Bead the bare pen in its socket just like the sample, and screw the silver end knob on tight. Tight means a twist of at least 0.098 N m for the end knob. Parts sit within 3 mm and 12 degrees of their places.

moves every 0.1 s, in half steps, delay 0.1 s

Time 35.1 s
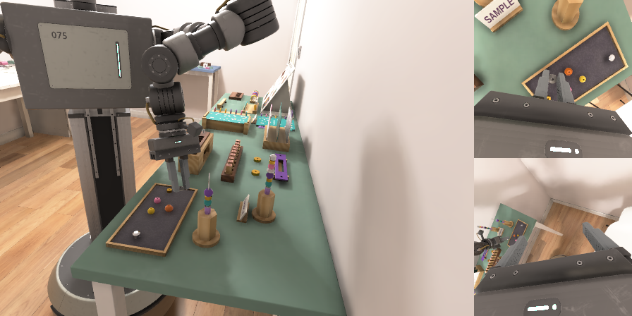C525 R351518350552572454418527449110e256472403 L477586387521594472419501442017e511488422

L546426441499522502500e529460550
L546426441500522500500
L543428442500520500500
L541432445500520500500
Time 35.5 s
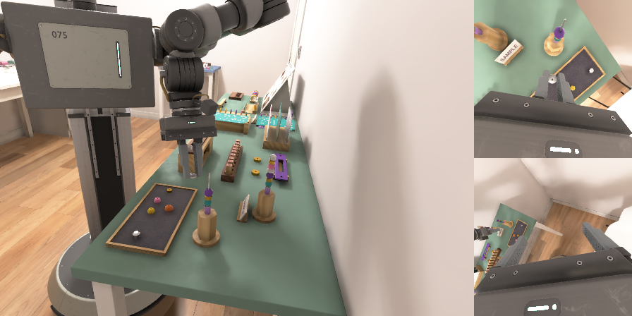C525 R351518350552572454418527449110e256472403 L486570375516594470411500455017e517480432

L534444455498516499500
L525460469498512499500
L516476481500508500500
L508488491500504500500
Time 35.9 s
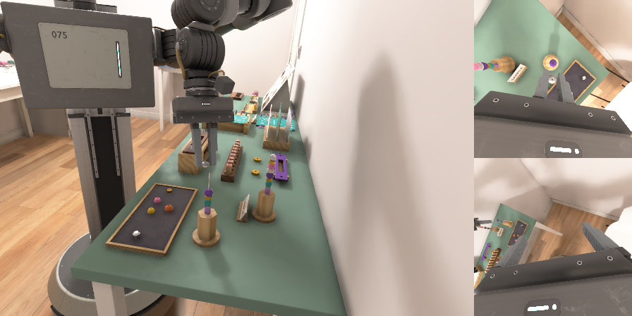C525 R351518350552572454418527449110e256472403 L493559366512594468406500465017e518476436

L502496497
hold
hold
L500500500
hold
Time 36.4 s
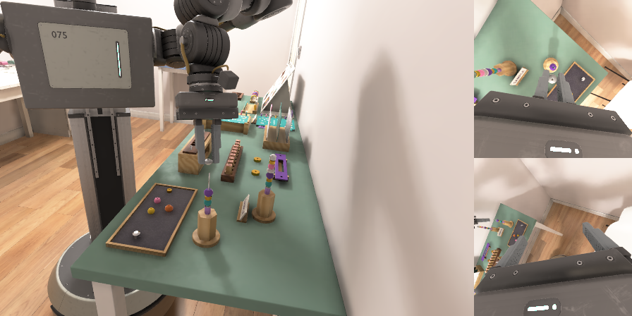C525 R351518350552572454418527449110e256472403 L494557364512594468406500467017e518476436

hold
L503500490
L506500482
L508502479
L507504481
L504506489
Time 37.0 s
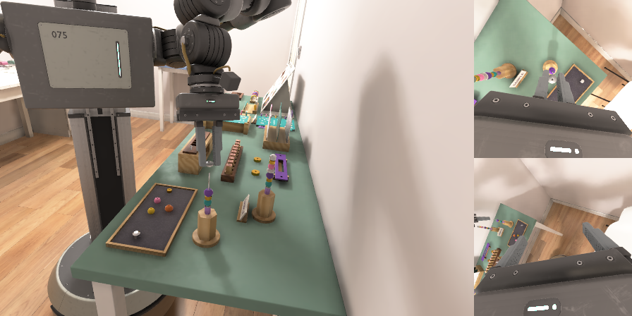C525 R351518350552572454418527449110e256472403 L495557362512594468406500467017e517476434

L501506494
L501508498
L501508498
L500510500
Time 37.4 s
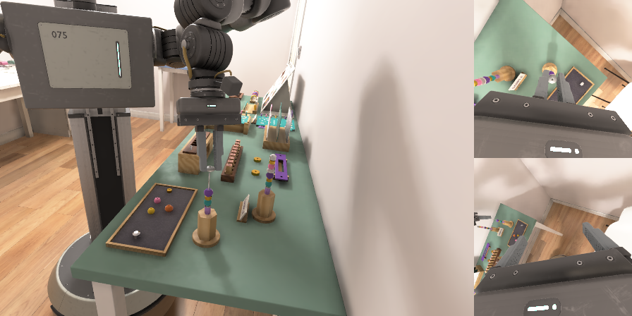C525 R351518350552572454418527449110e256472403 L496558360512594468406500467017e517477433

L500510500
hold
hold
hold
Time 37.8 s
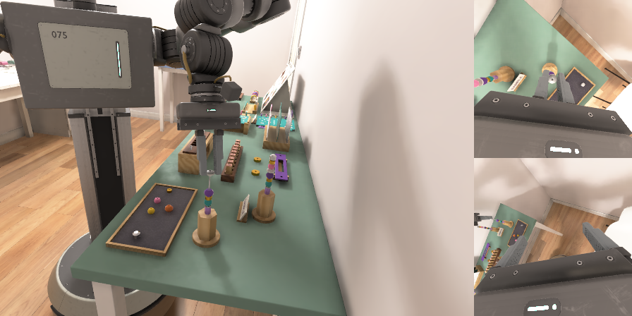C525 R351518350552572454418527449110e256472403 L496560360512594468406500467017e517478433

hold
L500514500
L500528500
L502536501e501514494
L500530500
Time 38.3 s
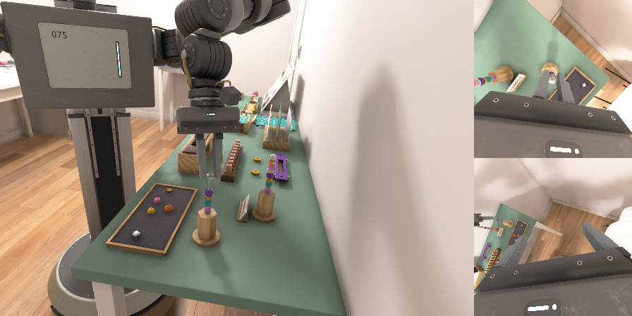C525 R351518350552572454418527449110e256472403 L496563360512594468406501467017e517480432

L499522502
L499512502500500500510
L500506500500500500508
hold
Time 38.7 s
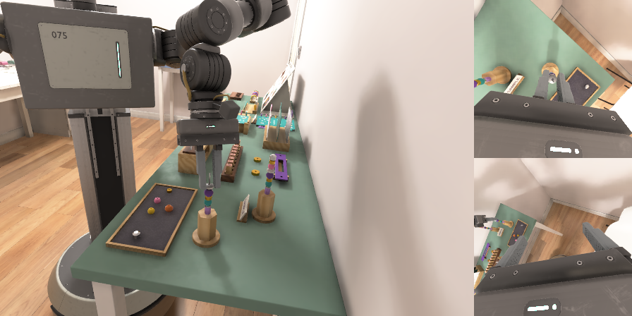C525 R351518350552572454418527449110e256472403 L496568360512594468406501467017e517482431

hold
hold
hold
L495496516
L489498535
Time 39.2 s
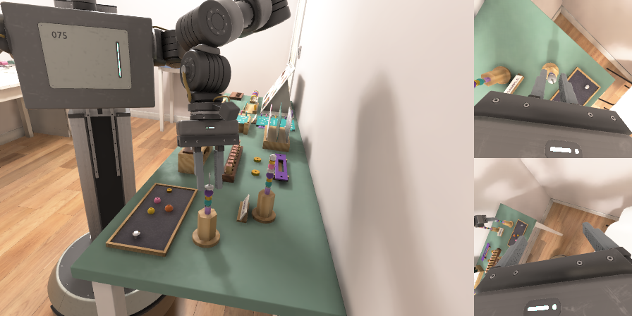C525 R351518350552572454418527449110e256472403 L496568360512594468406501467025e517482431

L474502556
L457512570500502500500
L443532566500506500500
L432550553500508500500
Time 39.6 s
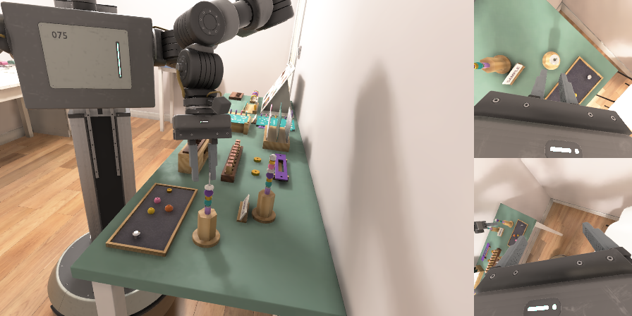C525 R351518350552572454418527449110e256472403 L491569370512594467405501468025e520481435

L425560544502508501500e477522461
L426560542502508501500e469522454
L428558543500508500500
L431554543500508500500
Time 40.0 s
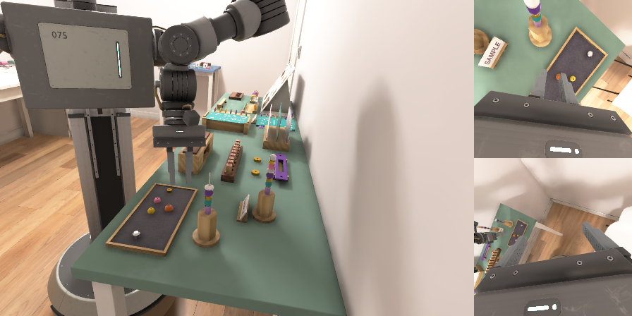C525 R351518350552572454418527449110e256471403 L476580380510594467404500473025e516486428

L446544533
L461532523502504501500
L476520514
L488510509500502500500
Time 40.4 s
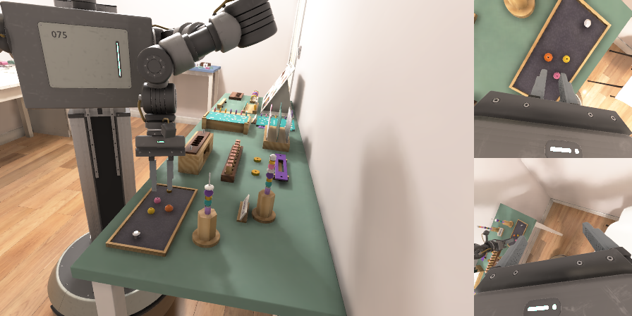C525 R351518350552572454418527449110e256471403 L464590388508594467403501477025e509492419

hold
L499500502
hold
hold
hold
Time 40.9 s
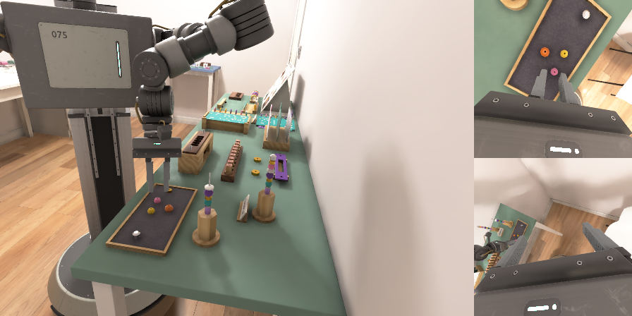C525 R351518350552572454418527449110e256471403 L462591389508594467402501478025e507493417

L500514496
L499528490
L498532487
L499526490
L500514496
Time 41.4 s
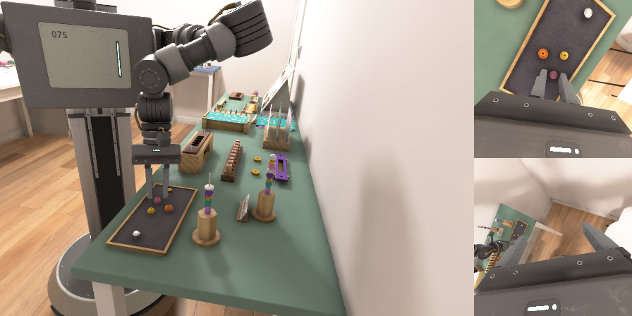C525 R351518350552572454418527449110e256471403 L462596387508594467402501478025e507497416

hold
L500500500
L500500500500500500475
hold
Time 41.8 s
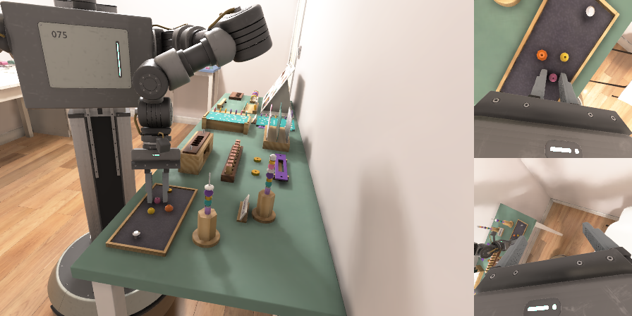C525 R351518350552572454418527449110e256471403 L462597386508594467402501478025e507499416

L500500500
hold
hold
hold
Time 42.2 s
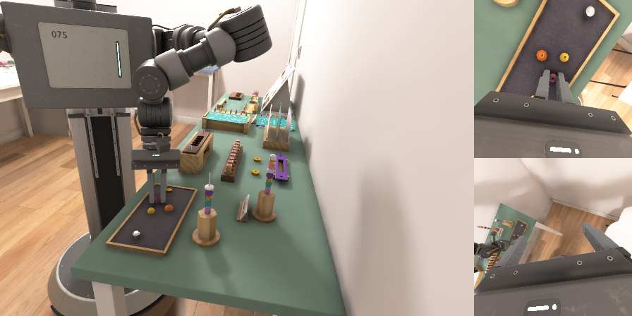C525 R351518350552572454418527449110e256471403 L462598386508594467402501478014e507499415

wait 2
L500480500
L503458499e500458512
L518436490500498500500e510438527
L535424476500496500500
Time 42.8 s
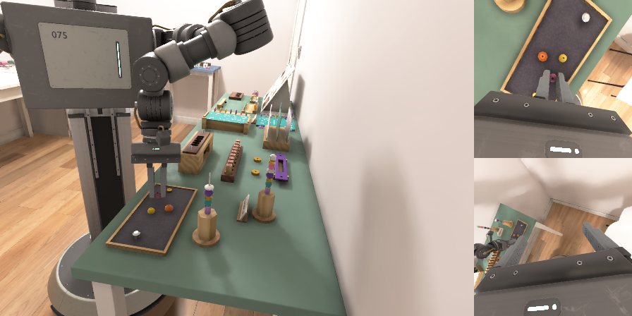C525 R351518350552572454418527449110e256472403 L463592386508594467402501478014e507495416

L555420463500494500500
L568426456500494500500
L574430453500494500500
L574428453500492500500
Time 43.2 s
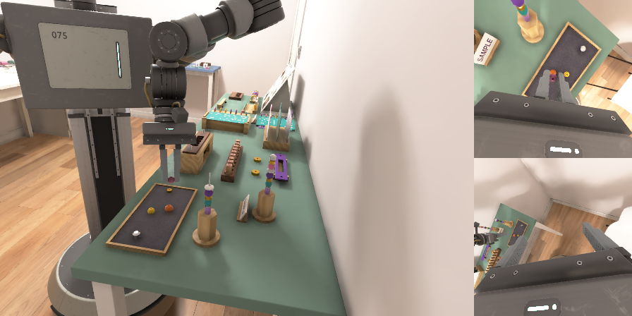C525 R351518350552572454418527449110e256472403 L474576378509594467403501474014e513484426

L571430454500492500500
L568434456500492500500
L557444462498494499500
L544458473498496499500e499478513
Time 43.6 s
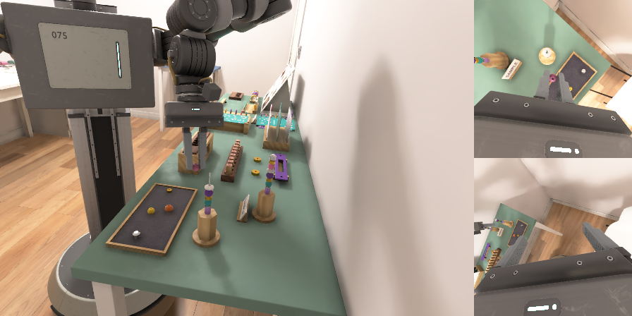C525 R351518350552572454418527449110e256472403 L489562369511594468405500469014e518478435

L526474483
L515486490
hold
hold
